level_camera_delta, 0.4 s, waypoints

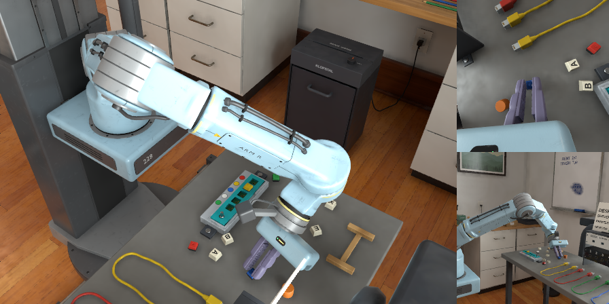R 39 678 438, -56 71 -43, -62 0 78, 11. Camera 1529, 0 69 72, 100 0 0

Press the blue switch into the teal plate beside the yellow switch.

R494468551501490499495
